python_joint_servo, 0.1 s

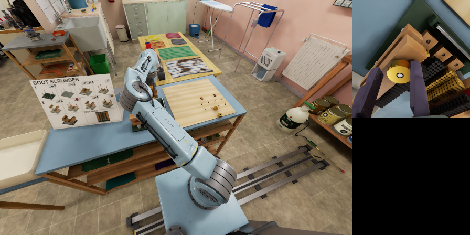R joints -36 64 -69 67 28 100 167, 692 90 147, 0 0 -100, -66 -75 0, 39. Torso joints 484. Base. Head -19 52. Camera 11 160 665, 59 -20 -78, -32 -95 0
arm.servo_j([-0.630, 1.126, -1.212, 1.162, 0.484, 1.745, 2.910])
arm.gripper.move(0.039)
torso.move(0.484)
base.move(0.000, 0.000, 0.000)
head.move(-0.328, 0.901)

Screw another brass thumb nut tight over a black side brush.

arm.servo_j([-0.619, 1.109, -1.179, 1.164, 0.465, 1.721, 2.814])
